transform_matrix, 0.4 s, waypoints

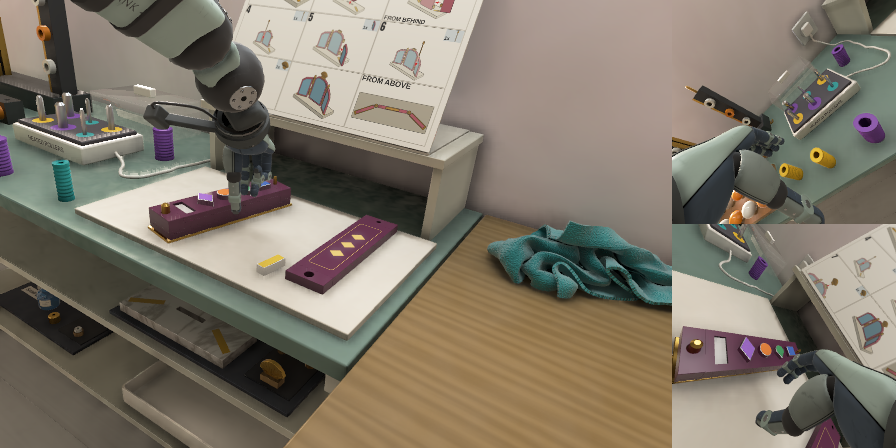R 490 -369 833, 0 2 -100, 98 21 0, 47, tips 12 10 105, 20 69 105, 5 69 105, -8 34 56. L 484 241 932, 0 0 -100, -100 0 0, 81, tips 13 10 103, 18 -89 104, 3 -90 105, -11 -90 102. Base. Camera -48 -674 1096, 86 27 -43, 34 -94 9
right matrix: -0.214 0.977 0.000 0.490 0.977 0.214 0.020 -0.369 0.019 0.004 -1.000 0.833; gripper: 0.047; thumb: 0.012 0.010 0.105; index: 0.020 0.069 0.105; middle: 0.005 0.069 0.105; ring: -0.008 0.034 0.056
left matrix: 0.000 -1.000 -0.002 0.484 -1.000 0.000 0.001 0.241 -0.001 0.002 -1.000 0.932; gripper: 0.081; thumb: 0.013 0.010 0.103; index: 0.018 -0.089 0.104; middle: 0.003 -0.090 0.105; ring: -0.011 -0.090 0.102
base: 0.000 0.000 0.000

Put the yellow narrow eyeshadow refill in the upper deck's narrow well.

right matrix: 0.256 0.967 -0.005 0.440 0.967 -0.256 0.005 -0.432 0.003 -0.006 -1.000 0.818; gripper: 0.048; thumb: 0.013 0.009 0.105; index: 0.020 0.069 0.106; middle: 0.005 0.070 0.105
left matrix: 0.000 -1.000 -0.001 0.484 -1.000 0.000 0.000 0.242 0.000 0.001 -1.000 0.932
